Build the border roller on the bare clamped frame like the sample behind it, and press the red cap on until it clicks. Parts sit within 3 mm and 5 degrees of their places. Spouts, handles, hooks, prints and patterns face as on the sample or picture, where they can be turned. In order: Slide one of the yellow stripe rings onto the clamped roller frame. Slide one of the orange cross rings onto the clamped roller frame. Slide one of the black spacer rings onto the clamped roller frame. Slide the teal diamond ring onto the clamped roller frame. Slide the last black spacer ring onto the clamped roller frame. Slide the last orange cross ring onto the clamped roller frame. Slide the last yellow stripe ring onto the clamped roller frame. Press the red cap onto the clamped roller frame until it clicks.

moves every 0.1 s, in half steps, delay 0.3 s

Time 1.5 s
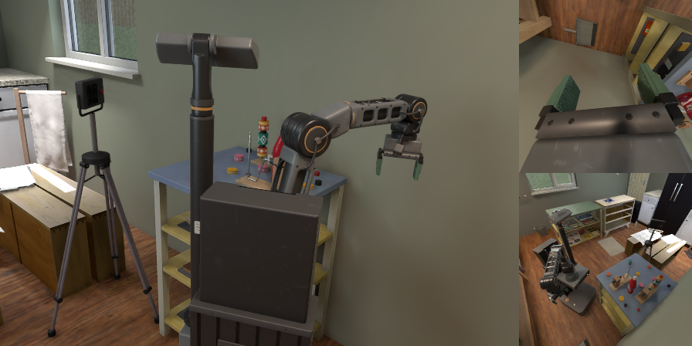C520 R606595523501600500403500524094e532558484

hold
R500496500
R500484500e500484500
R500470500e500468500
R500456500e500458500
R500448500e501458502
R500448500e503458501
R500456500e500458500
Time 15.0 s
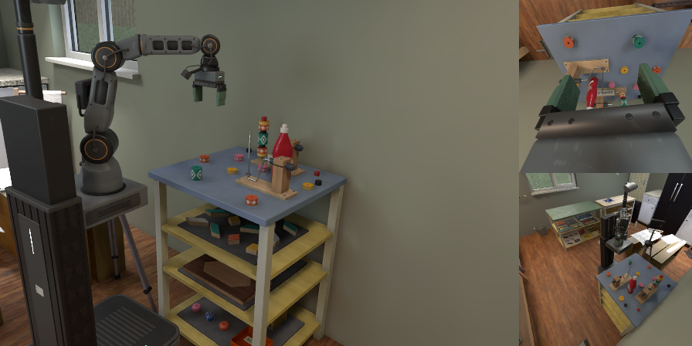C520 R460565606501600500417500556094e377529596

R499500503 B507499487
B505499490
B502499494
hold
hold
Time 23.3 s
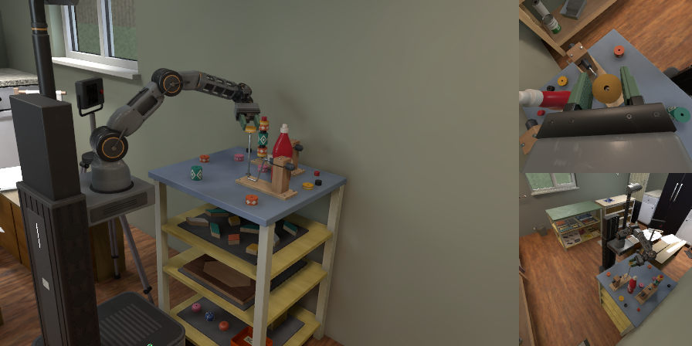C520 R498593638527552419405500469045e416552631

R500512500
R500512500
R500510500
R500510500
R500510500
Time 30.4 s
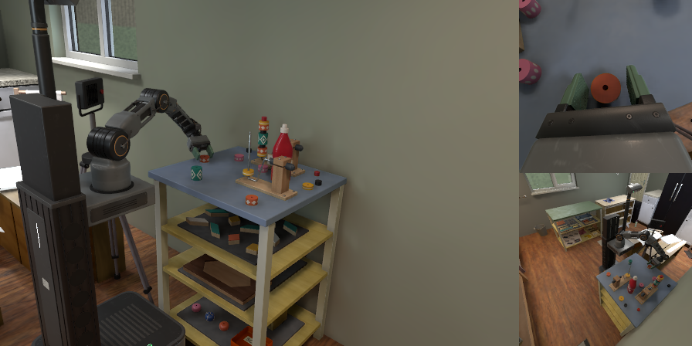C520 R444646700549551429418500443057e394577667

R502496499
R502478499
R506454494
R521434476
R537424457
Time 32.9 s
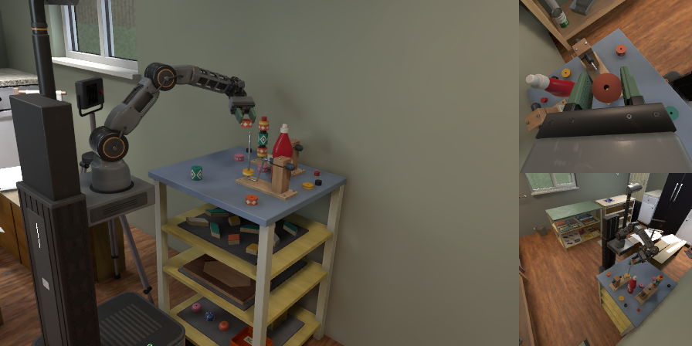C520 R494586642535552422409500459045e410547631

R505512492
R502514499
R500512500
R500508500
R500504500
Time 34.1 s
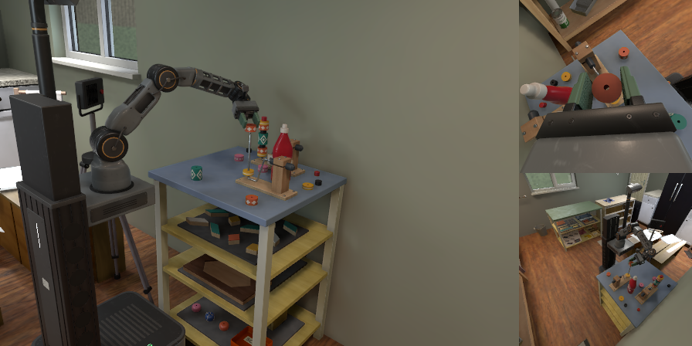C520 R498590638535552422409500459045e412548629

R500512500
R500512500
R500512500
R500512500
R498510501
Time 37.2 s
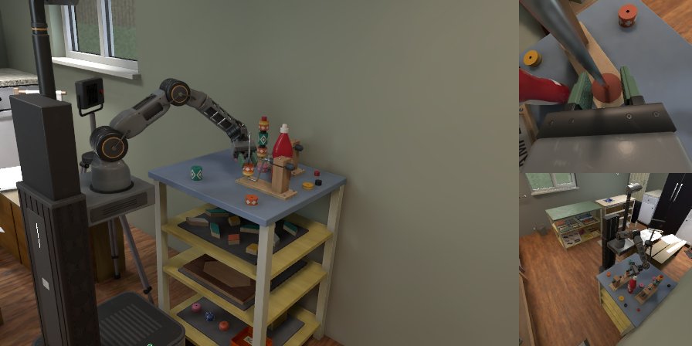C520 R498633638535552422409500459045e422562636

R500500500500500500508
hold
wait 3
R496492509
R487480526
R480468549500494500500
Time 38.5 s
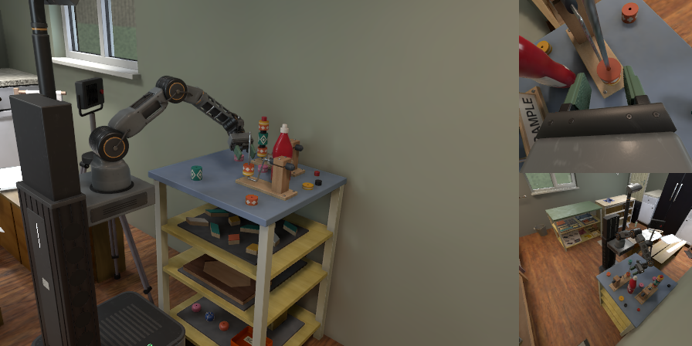C520 R494626650540552425412500453053e418560639

R499488573500462500500
R499490573501462502500
R499494573501462502500
R501498573500462500500
R502500575500462500500
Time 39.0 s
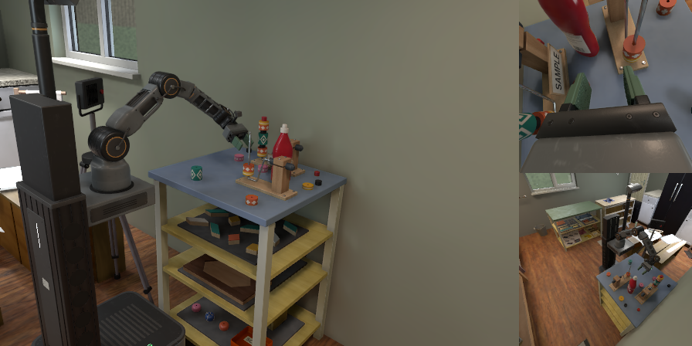C520 R493621670563552442432500427053e411557643

R502502575500462500500
R503504572502462499500
R504506574503462501500
R504506574501462502500
R504508574500462500500
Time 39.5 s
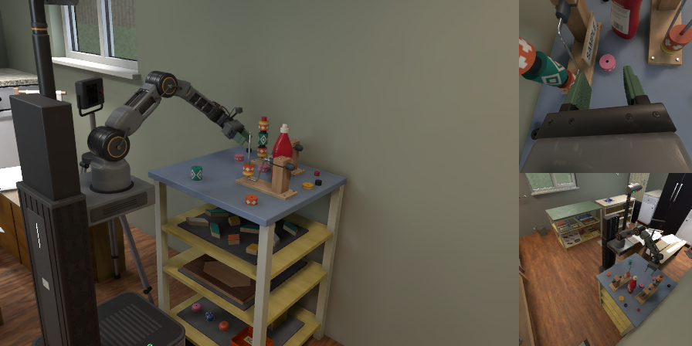C520 R493621689579552466461499408053e407557647

R504512574500462500500
R504514574500460500500
R505516571502462499500
R505518571502462499500
R505520571500462500500
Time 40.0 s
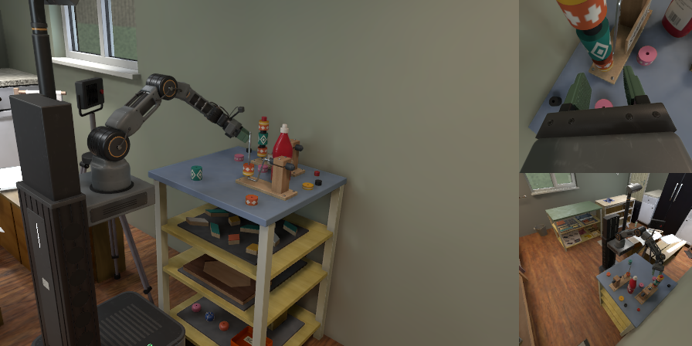C520 R494623709585552495495499400053e407560650

R507522570500462500500
R506524569500462500500
R506526569501462502500
R505530567503462501500
R506536566502462499500
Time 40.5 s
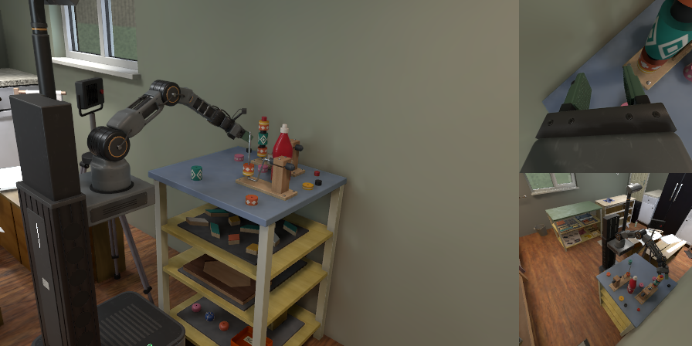C520 R495628729582552525529499404053e409566653

R506538561502468499500
R505538555500478500500
R502532543500488500500
R501524530
R502514515
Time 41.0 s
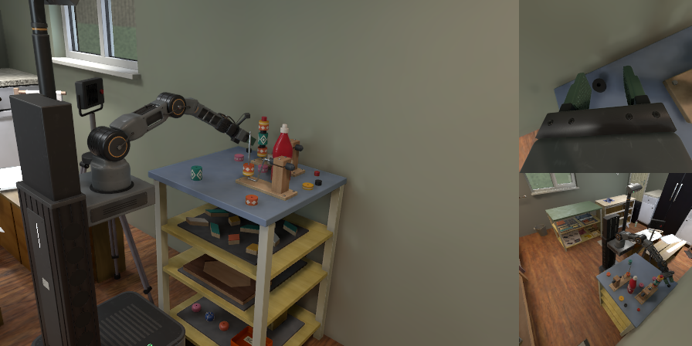C520 R497637746570552549558500418053e413579658

R501508506
R501504502
hold
hold
R500512500500500500492
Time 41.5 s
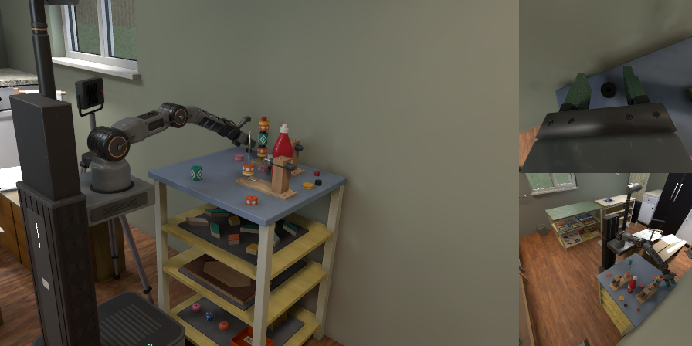C520 R497642751568552552560500420053e415590661

R500526500
R500532500
R500526500
R500514500
hold
hold
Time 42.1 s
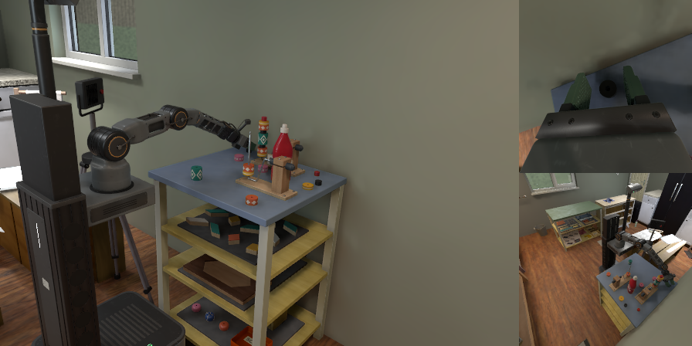C520 R497646752568552552560500420050e415593661

R502500499
hold
hold
hold
R500500500500500500474
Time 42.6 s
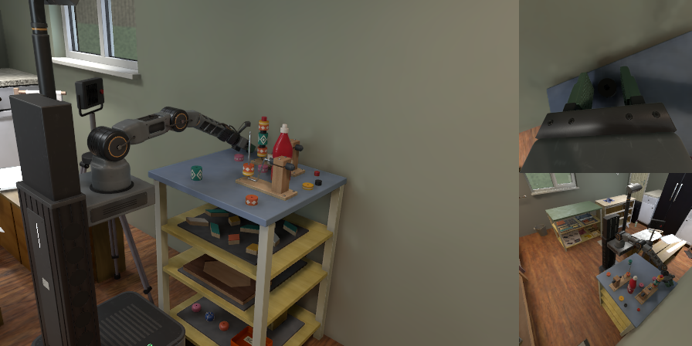C520 R497648751568552552560500420045e415595661

hold
hold
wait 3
R500496500
R500474500
R500450496500504500500
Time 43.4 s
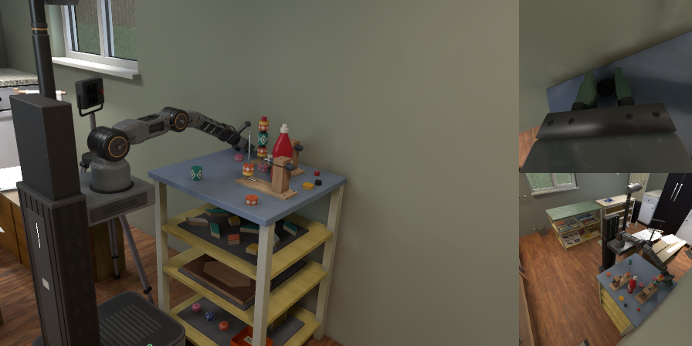C520 R497648751568552552560500420028e415595661

R501426478500514500500
R502414464500524500500
R504414451500532500500
R504426447500538500500
R505436441500540500500
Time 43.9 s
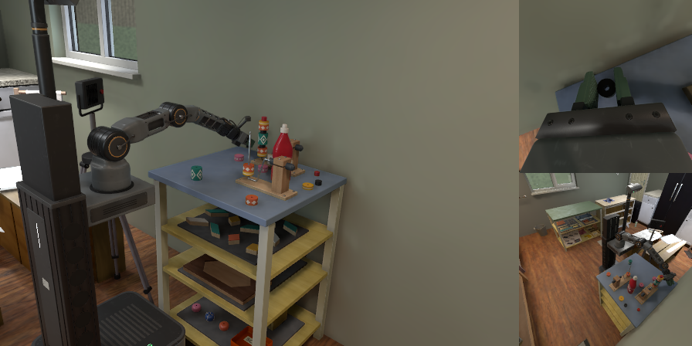C520 R497639750571551549557500418028e414588660

R503440438500540500500
R504442435500540500500
R503444433498540501500
R502448429497540499500
R503450426499540498500
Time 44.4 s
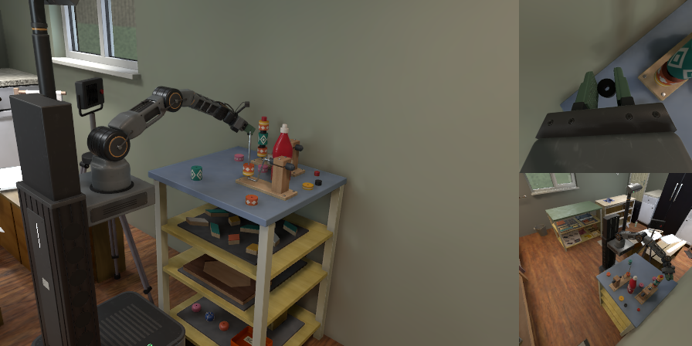C520 R498619735582551524528500404028e410572656

R503452426500540500500
R502456425500540500500
R501458423500542500500
R503458422498542501500
R503460422498540501500
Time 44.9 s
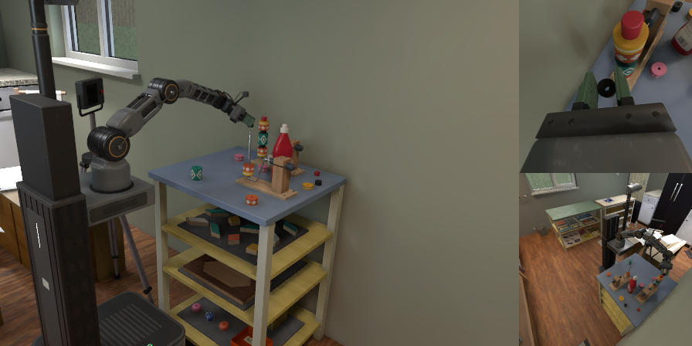C520 R498605717586551494493500400028e407564652

R502462420500540500500
R500466417500540500500
R500468417500540500500
R501470418498540501500
R500472417498540501500
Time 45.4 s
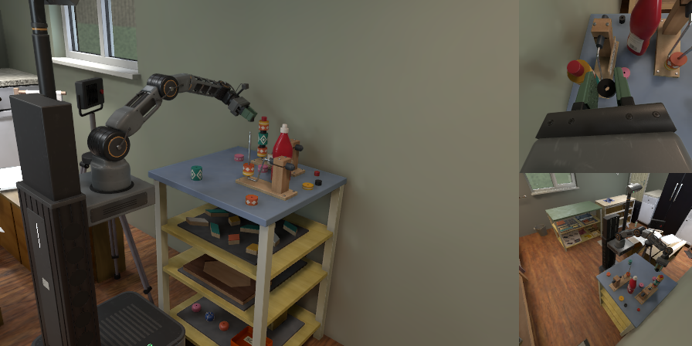C520 R499594696578551464458500409028e408559648

R500474417500540500500
R499476415500540500500
R499482415500540500500
R499486415498538501500
R497490416500538500500
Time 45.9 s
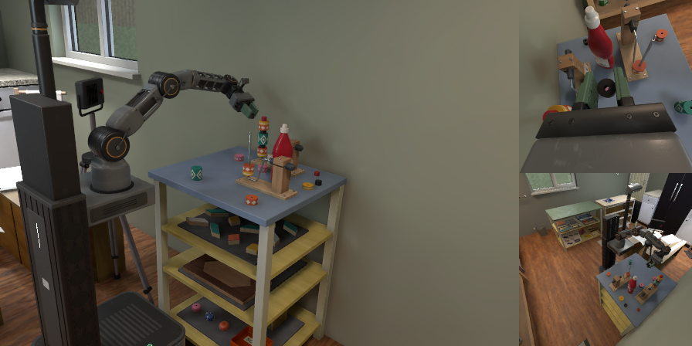C520 R498587674560552439428500430028e411557643

R496496419500536500500
R498504425500530500500
R500508433498522501500
R499514447500512500500
R500520461
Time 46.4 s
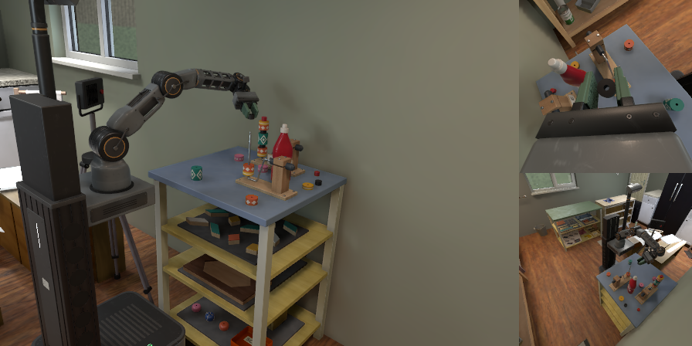C520 R498583652535552422409500459028e415555637

R499522475500502500500
R500522484
R500520493
R499516498
R500510500
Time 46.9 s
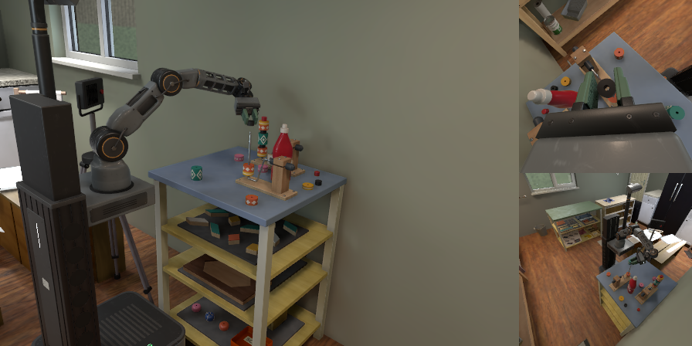C520 R497587639526552419405500469028e415552631

R501508502
R500504500
hold
R500500500
hold
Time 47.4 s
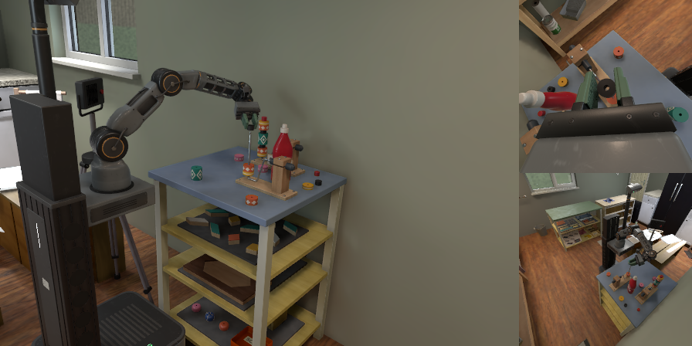C520 R498591638526552418405500469028e416552631

hold
R501504502
R501508502
R501510502
R500510500
R500510500
R500510500
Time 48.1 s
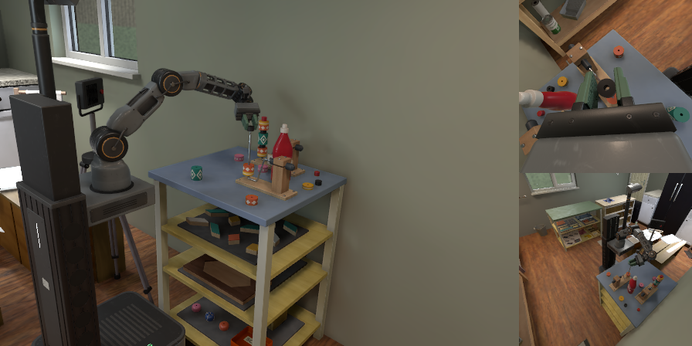C520 R498592638526552418405500469028e416553631

R500510500
R500510500
R500510500
R500508500
R500508500
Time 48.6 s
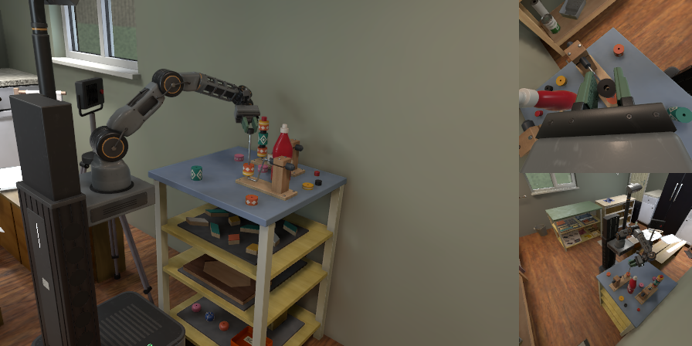C520 R498595638526552418405500469028e416553632

R500508500
R500506500
hold
hold
R500516500
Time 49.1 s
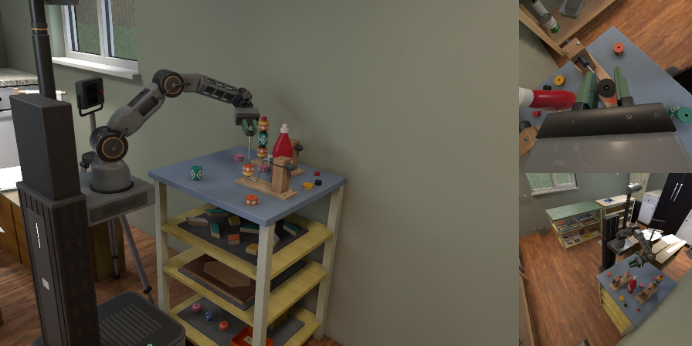C520 R498597638526552418405500469028e417554632

R500532500
R500548500
R499558498
R499562498
R500562500
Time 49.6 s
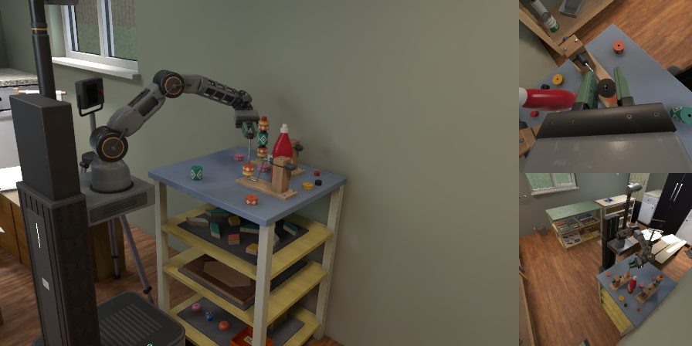C520 R498601638526552418405500469028e417554632

R500562500
R500560500
R500554500
R500546500
R500536500
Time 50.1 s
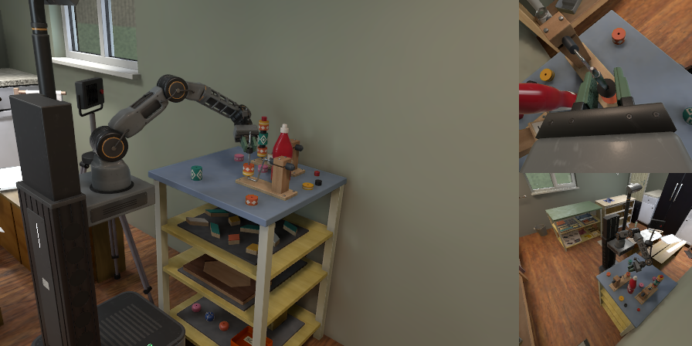C520 R498617638526552418405500469028e420559634

R499524498
R499512498
hold
hold
hold
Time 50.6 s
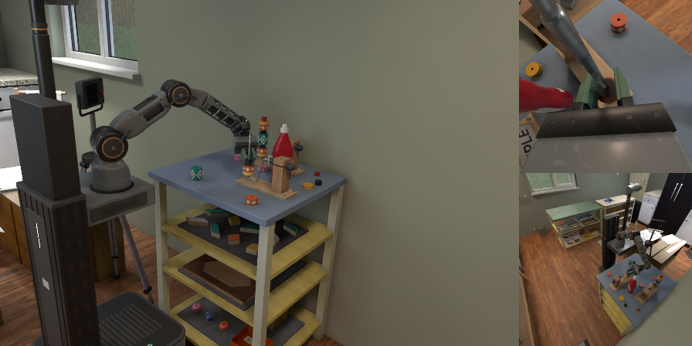C520 R498628638526552418405500469028e423563636

R500500500500500500534
hold
hold
hold
hold
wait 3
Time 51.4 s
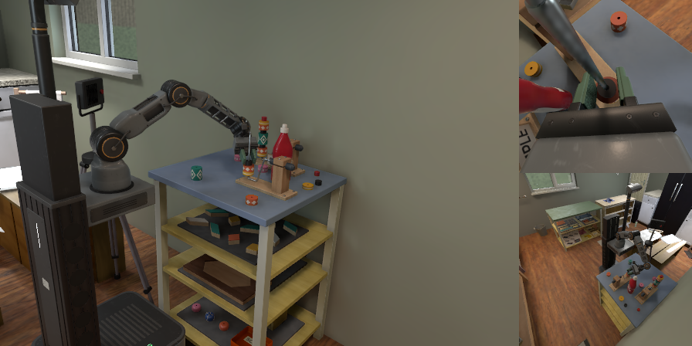C520 R498629638526552419405500469038e423563636

hold
hold
R498492508
R492480526
R479470543500494500500
R461464553500488500500
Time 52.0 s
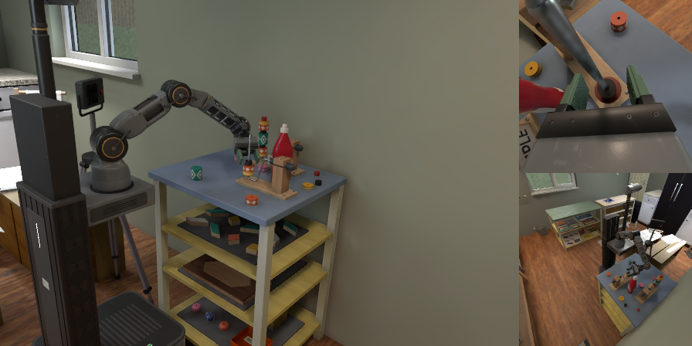C520 R498628638526552419405500469062e423563636

R440470544500478500500
R418486527500470500500
R405502507500466500500
R404512494500464500500
R408518485500464500500
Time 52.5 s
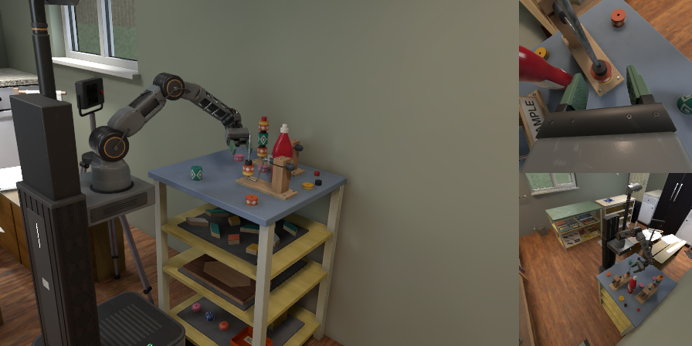C520 R488621649536552422409500458062e416557639

R408522478500464500500
R410526474499466503500
R415528474499466503500
R426528476500472500500
R437526479500482500500
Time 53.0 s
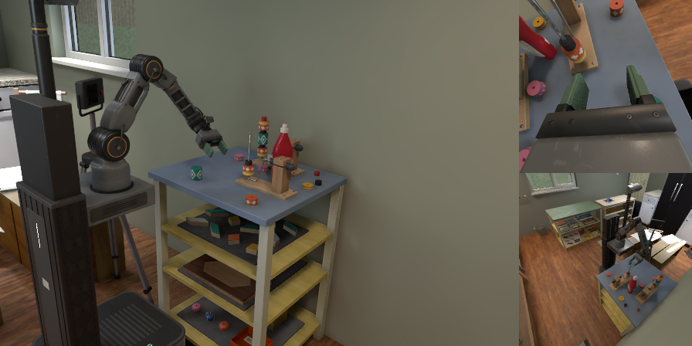C520 R463625647560551438428501430062e397541632

R455522487501490502500
R473516493
R484510496
R490506499
hold
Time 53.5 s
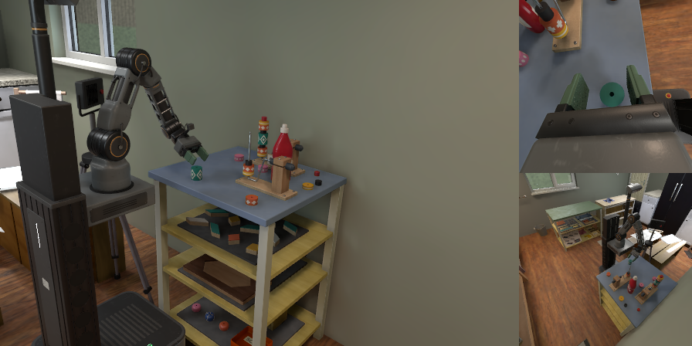C520 R446632642570552451443500418062e387535627

hold
hold
R500516500
R500532500
R501538502
R501532502
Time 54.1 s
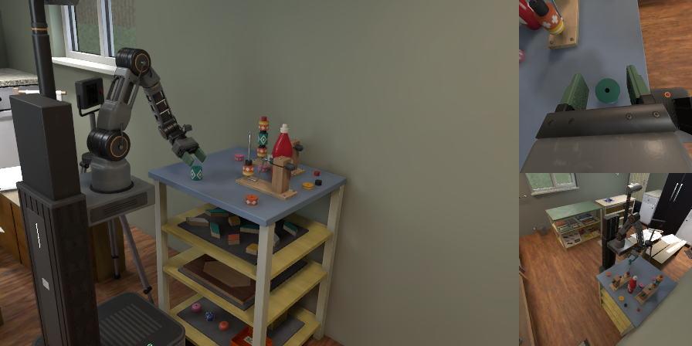C520 R444633641570552451443500418062e386535628

R500518500
R500506500
hold
hold
R500500500500500500474
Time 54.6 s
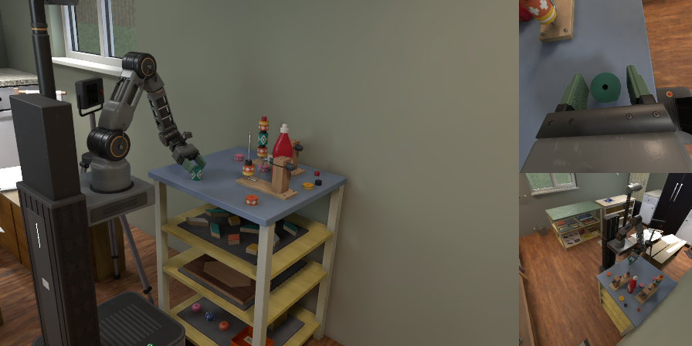C520 R444640642570552451442500418062e390539634

hold
hold
hold
hold
hold
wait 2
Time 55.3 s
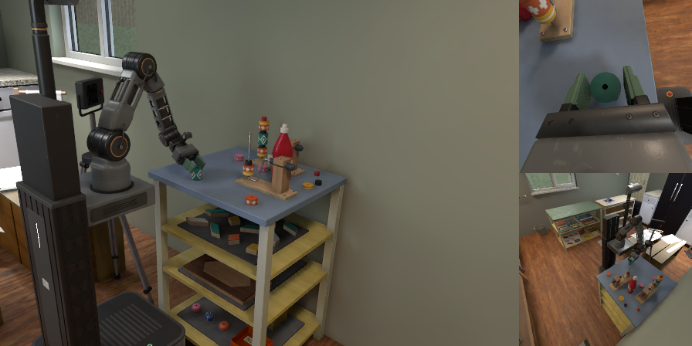C520 R444641642570552451442500418048e390539634

R500486500
R502464499
R515436498500508500500
R535416496500522500500
R552406497498532501500
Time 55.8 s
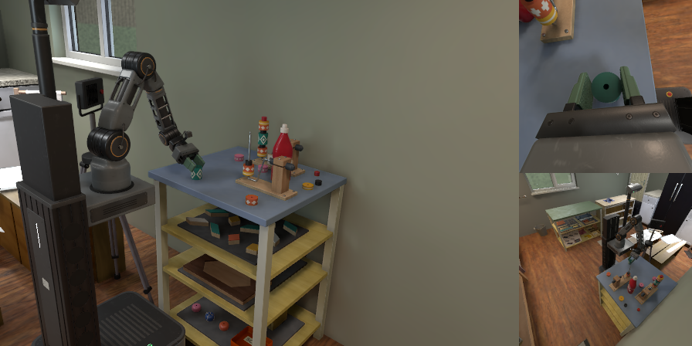C520 R444639642570552451443500418044e389538633

R561406497497534499500
R567410495499536498500
R569412494499536498500
R571414495499536498500
R574416496499536498500
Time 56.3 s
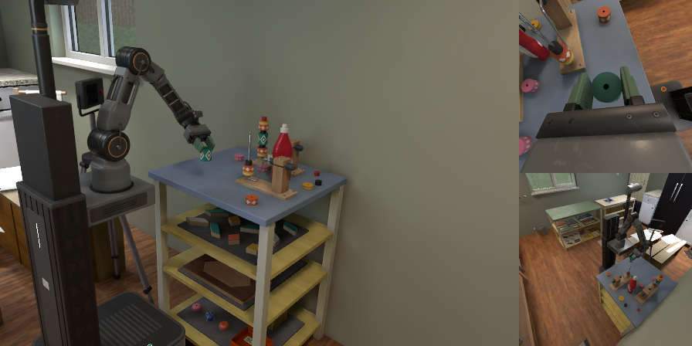C520 R456616641557552436425500433044e387534623

R574420496499534498500
R572426497500532500500
R568434497499530498500
R563444497499526498500
R559456498497520499500
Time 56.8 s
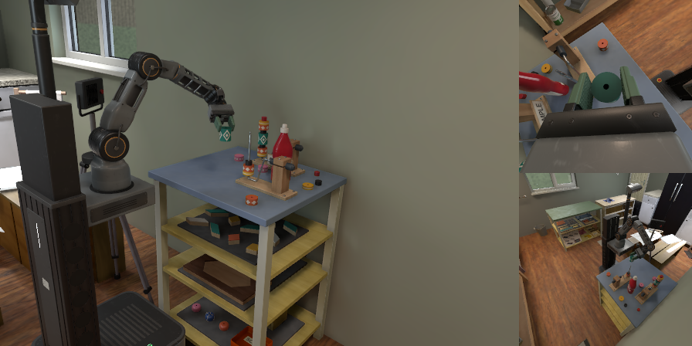C520 R475593639533552421408500461044e397538625

R552466497497512499500
R547476498
R543486498
R536498498500500500500
R525510499
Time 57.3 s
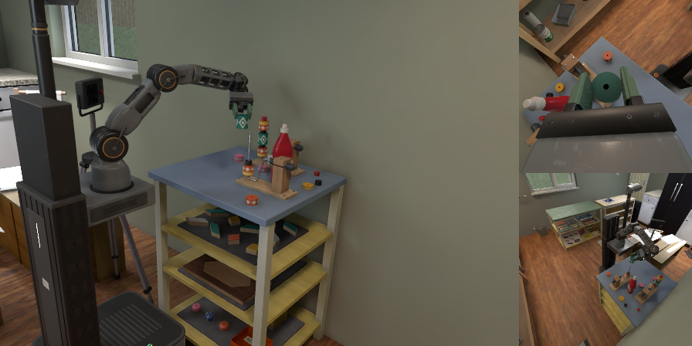C520 R490581638518552416402499479044e412549630

R514516501
R507516500
R502514499
R500510500
R500506500
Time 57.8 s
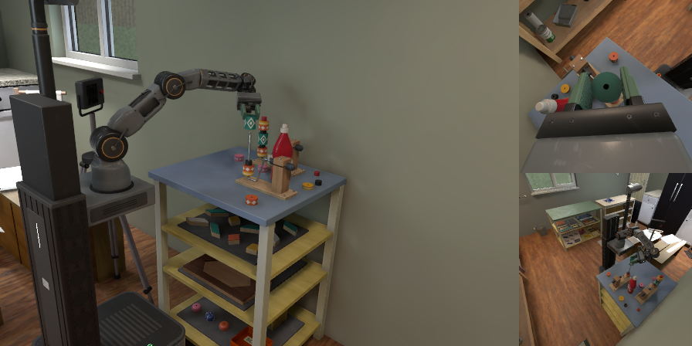C520 R497582638517551416402499479044e418555632

hold
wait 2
R498500501
R499504503
R500508504
R501512502
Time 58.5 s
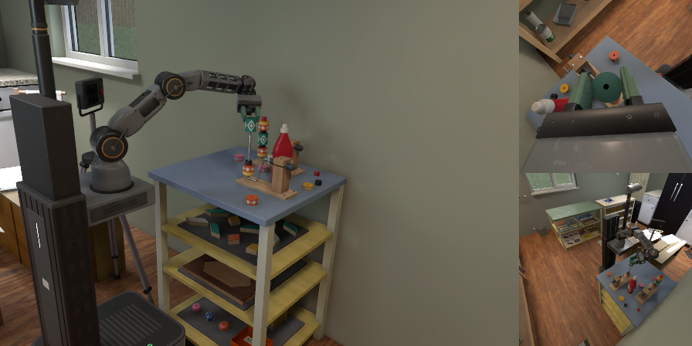C520 R497584638518552416402499479044e418555632

R500512500
R500512500
R500510500
R500512500
R500512500
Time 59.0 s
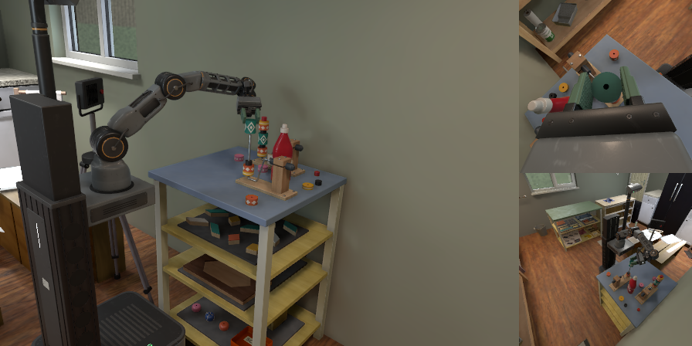C520 R497586638518551416402499479044e419556633

R500512500
R500508500
hold
hold
R500518500
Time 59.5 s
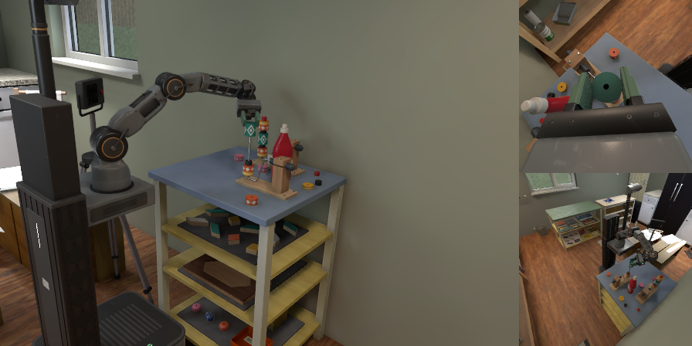C520 R497589638518551416402499479044e419556633

R500538500
R500554500
R500560500
R500564500
R500566500
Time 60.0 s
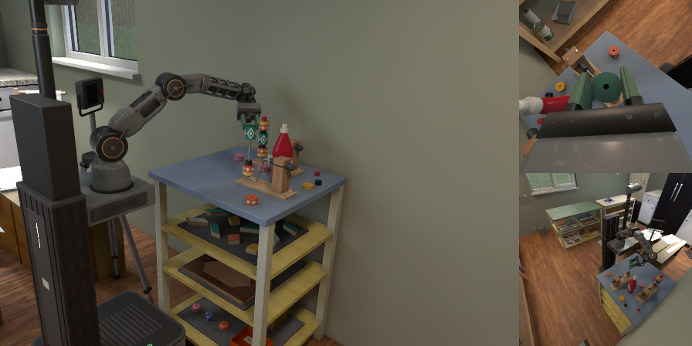C520 R497593638518551416402499479044e419557633

R500562500
R500552500
R500538500
R500526500
hold
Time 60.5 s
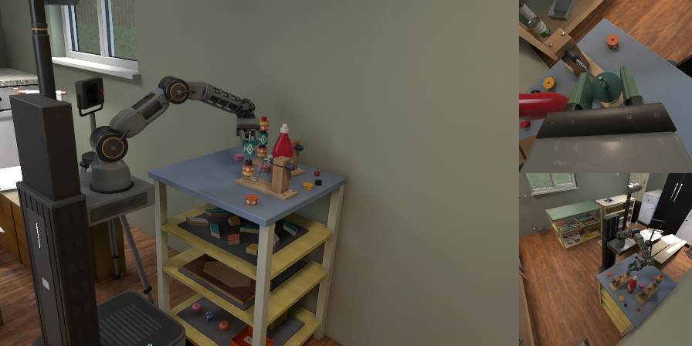C520 R497610638518551416402499479044e422560635

R500504500
hold
hold
R500500500500500500518
hold
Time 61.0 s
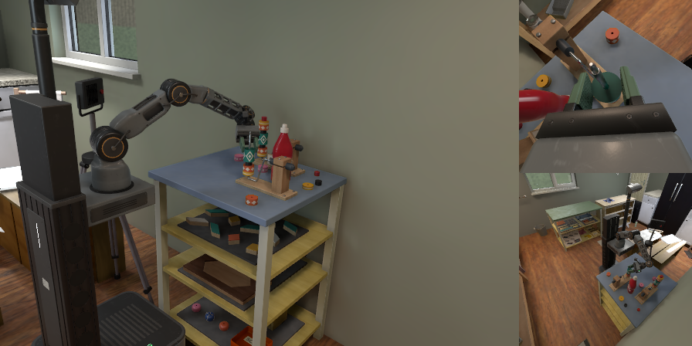C520 R497616638518552416402500479044e423562635

hold
hold
hold
hold
R498494508
R494482525
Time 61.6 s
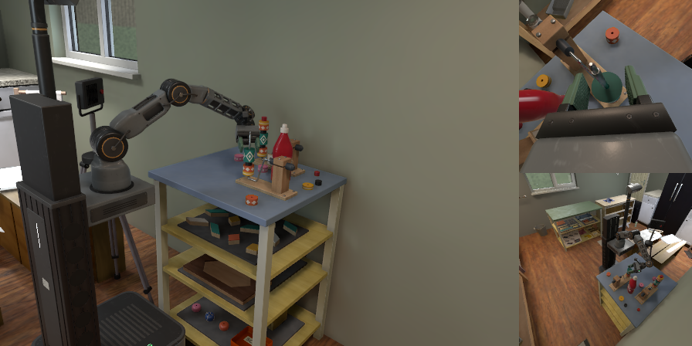C520 R497616639518552416402500479062e423562635

R486466543504502500500
R474452555513506502500
R461442553521510504500
R451440543526512505500
R446440534531514505500
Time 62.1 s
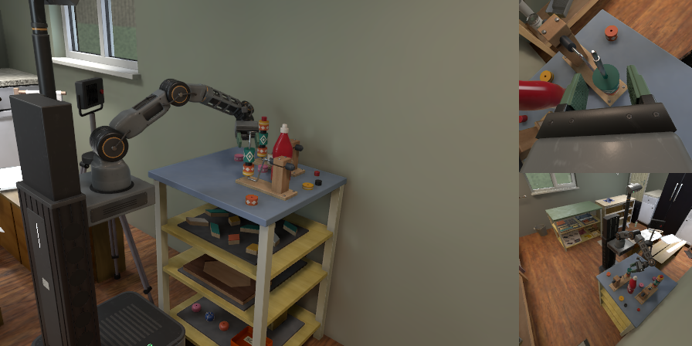C520 R495611645517554417402500480062e422563637

R444442531533516504500
R444442531532518502500
R443444529532520502500
R442446527531520501500
R441448526531520501500
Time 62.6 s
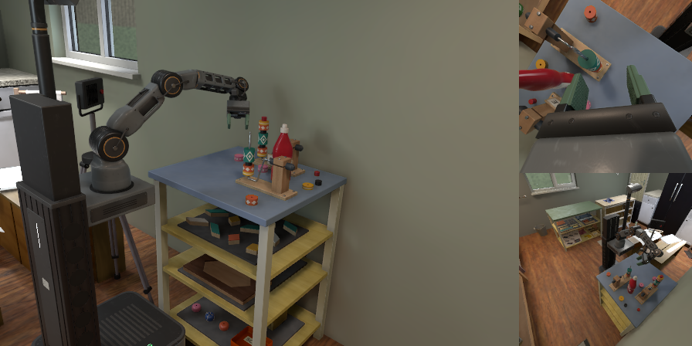C520 R482595656505574433400500492062e415554636

R442450527531520498500
R443450529531522498500
R443452529528522497500
R444456531526520496500
R446464530521516497500
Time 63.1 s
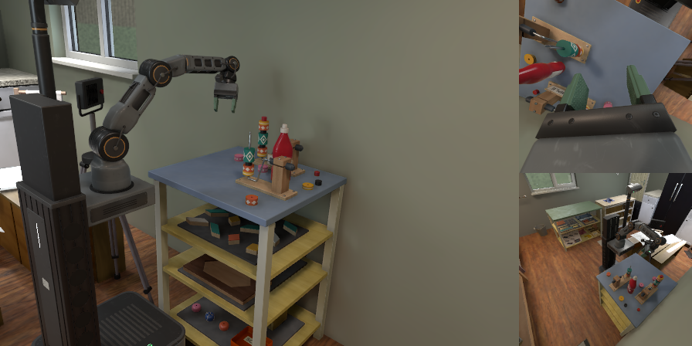C520 R466581663496590456401501510062e406544630

R452474528513510499500
R463486524506504499500
R475498517502502499500
R484504509
R493504504
